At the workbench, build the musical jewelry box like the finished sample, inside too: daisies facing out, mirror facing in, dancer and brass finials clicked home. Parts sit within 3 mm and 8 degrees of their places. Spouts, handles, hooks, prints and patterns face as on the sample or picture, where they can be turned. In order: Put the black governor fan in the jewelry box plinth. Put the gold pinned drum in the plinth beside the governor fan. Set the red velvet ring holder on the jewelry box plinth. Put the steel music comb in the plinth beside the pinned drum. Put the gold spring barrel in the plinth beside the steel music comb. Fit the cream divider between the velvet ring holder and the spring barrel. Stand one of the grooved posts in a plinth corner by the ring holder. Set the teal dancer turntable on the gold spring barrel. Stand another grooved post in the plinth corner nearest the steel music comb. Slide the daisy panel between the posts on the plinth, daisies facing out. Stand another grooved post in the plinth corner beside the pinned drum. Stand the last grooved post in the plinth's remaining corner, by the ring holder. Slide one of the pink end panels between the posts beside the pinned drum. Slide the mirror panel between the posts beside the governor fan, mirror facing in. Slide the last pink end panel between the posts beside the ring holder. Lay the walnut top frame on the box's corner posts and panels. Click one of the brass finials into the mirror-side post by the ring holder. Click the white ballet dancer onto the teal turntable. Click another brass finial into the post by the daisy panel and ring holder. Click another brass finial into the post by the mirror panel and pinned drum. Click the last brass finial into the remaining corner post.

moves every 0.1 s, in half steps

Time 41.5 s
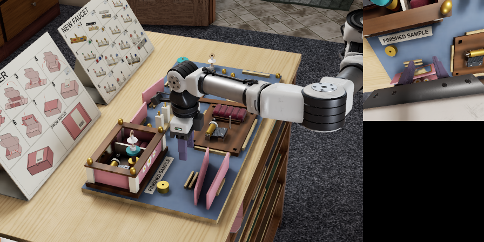C535 R500745567501600501531499595046e572675514

R425512409498496502500
R437520425
R457530448e485520506
R475536472e487516506
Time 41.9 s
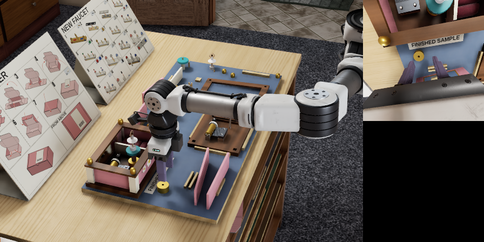C535 R486749549501600501529499596046e569680515

R488530490
R496518499500498500500
R500508500
R500502500
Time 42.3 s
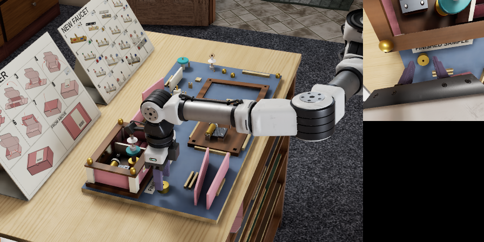C535 R484753548501600501529499596046e568682515

hold
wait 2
R500506500
R500512498498500500500
R500522498
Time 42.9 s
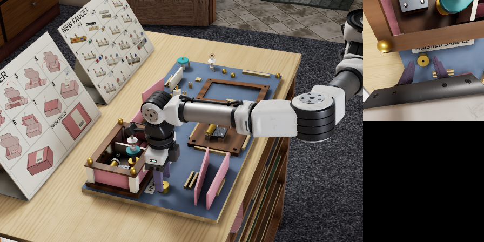C535 R484755548501600500528499596046e568682515

R500524500
R500522500
R500514500
hold
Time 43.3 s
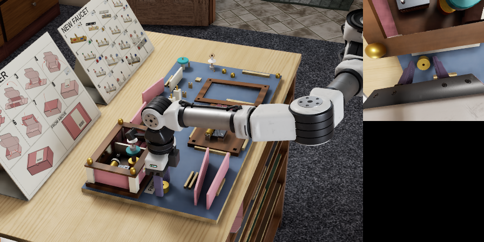C535 R484758548501600500529500596046e567685515

hold
hold
R500500500500500500481
hold
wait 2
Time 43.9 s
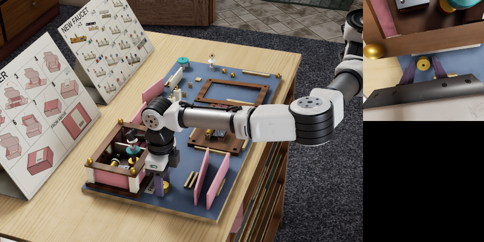C535 R484759548501600500529500596035e567685515

hold
hold
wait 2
R500488500
R502474500500502500500
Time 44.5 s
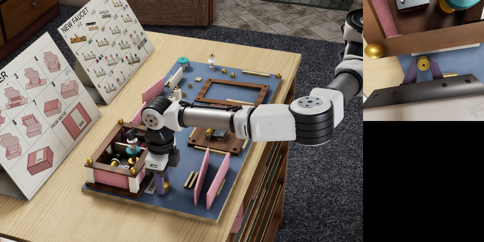C535 R484758548501600500529500596030e567685515

R505450507500506500500e506468499
R513434518500512500500e510458498
R531430542500530500500e515458495
R551442565500548500500e519468493
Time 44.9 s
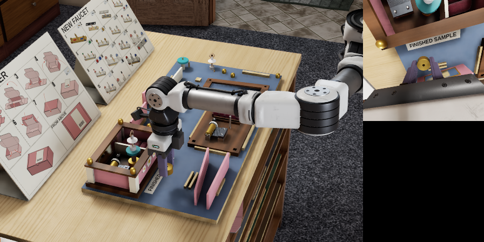C535 R489746553500600500542500591030e569678515

R564464585500562500500e517478493
R572482596502568498500e510488496
R577492601502572498500e504492499
R577494601502574498500e496498503
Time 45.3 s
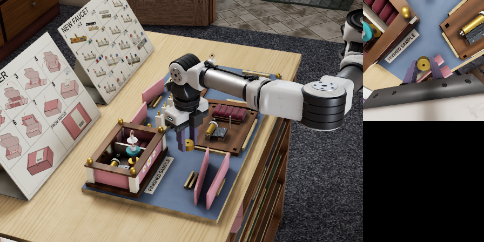C535 R503742572500600500579500562030e572674514

R577494601500574500500e491498506
R577494603502574500500e482500511
R577494603502574500500e473498519
R575494601502572498500e463500524
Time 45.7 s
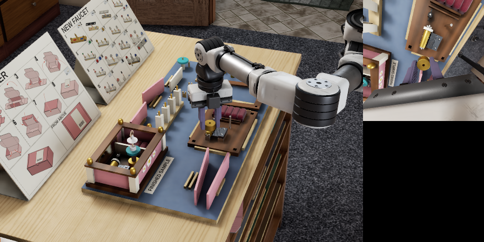C535 R519740592500600500599500515030e569674516

R572496596500568498500e458502527
R567496587500562500500e456502531
R551504567500550500500e462506528
R536512547502534500500e475506518
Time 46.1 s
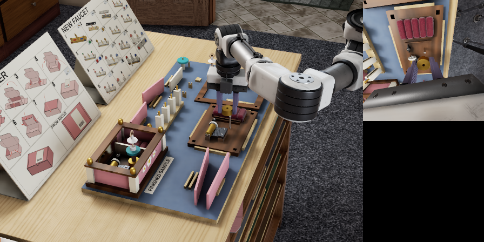C535 R531741608500600499597499476030e560674522

R518518525502518500500
R508516511
R500510502500502500500
hold
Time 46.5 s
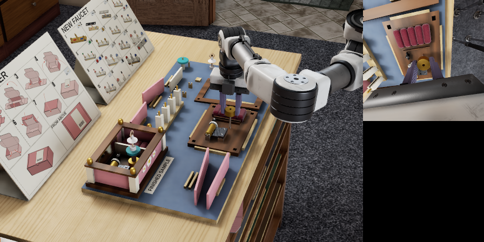C535 R532743610500600500595500470030e558675523

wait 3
R500502500
R502506500
R502510500
R500512500
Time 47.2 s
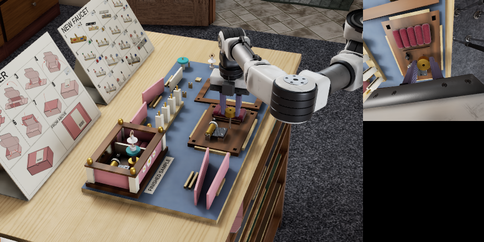C535 R532744610500600500596500470030e558676523

R498512500500498500500
R498512500
R500512500
R500512500
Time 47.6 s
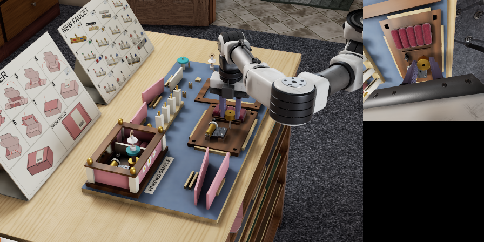C535 R532746610501600500596499471030e557677524

R500512500
R500512500
R500510500
R500510500
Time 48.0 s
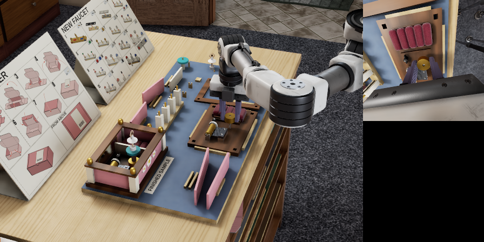C535 R532749610500600500596500471030e557679524

R500512500
R500512500
R500512500
R500510500
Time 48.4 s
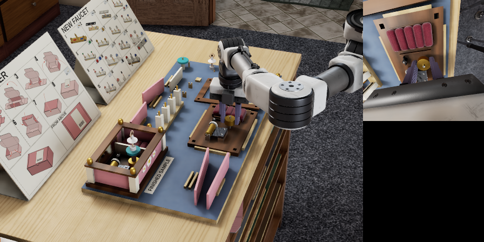C535 R532751610501600500596499471030e557680524

R500510500
R500510500
R500512500
R500512500
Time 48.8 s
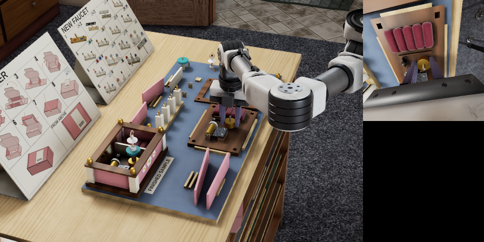C535 R532754610501600500596499471030e557681524

R500512500
R500510500
hold
R500502500
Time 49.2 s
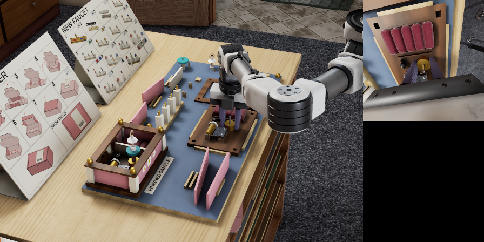C535 R532756610500600500596500471030e556683524

hold
hold
R500500500500500500510
R500500500500500500508
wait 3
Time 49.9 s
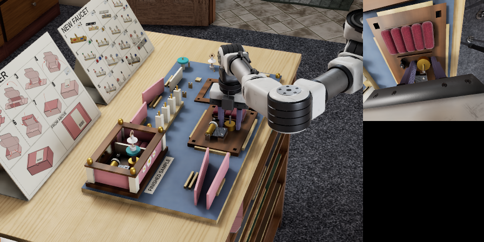C535 R532756610500600500596500471038e556683524

hold
R500494500
R500484500e502484500
R498464502
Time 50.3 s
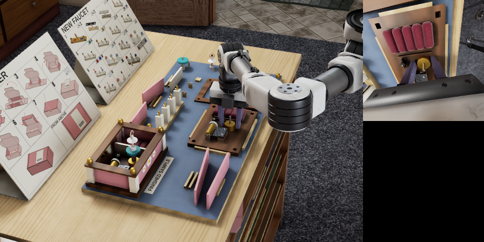C535 R532754610501600500596500471038e556682524

R497442507
R485430521500502500481
R467434544
R449452571500504500500e442474566
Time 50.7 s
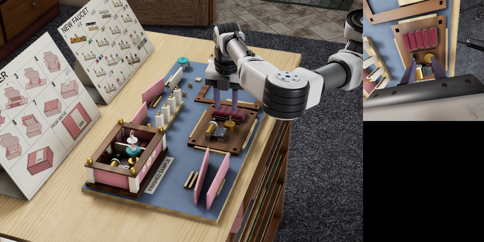C535 R529742614500600500596500470038e554676527

R437476589500504500500e429484586
R431494598500506500500e426498597
R427504601500506500500e431508602
R427506603e440512603
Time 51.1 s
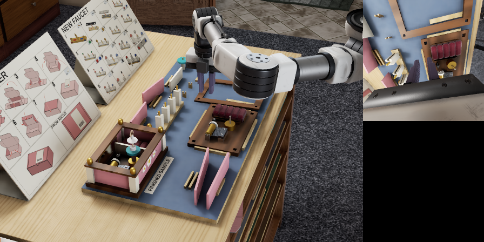C535 R514739635501600500594499467019e540674546

R427506603500504502500e448514604
R427506601500506502500e455512609
R427506601500506502500e463512609
R429506599500504502500e471516608
